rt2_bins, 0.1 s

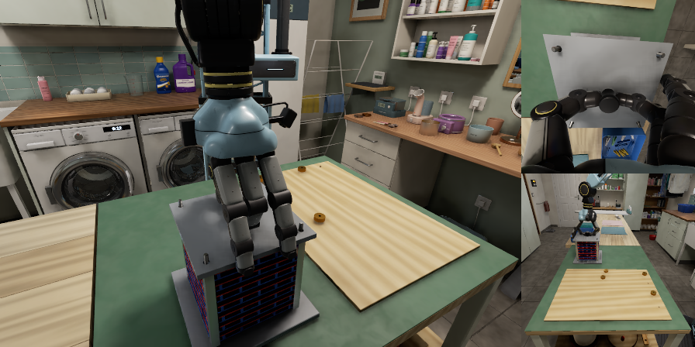R 868 9 174, 5 2 -100, 92 40 6, 18, tips 0 -21 157, 30 95 176, 0 20 160, -30 95 176. Base. Camera 1213 17 413, -89 7 -44, 7 100 1

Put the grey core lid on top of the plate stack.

0 128 129 127 128 128 128 224 128 121 131 128 128 128 128 139 133 128 128 128 128 128 128
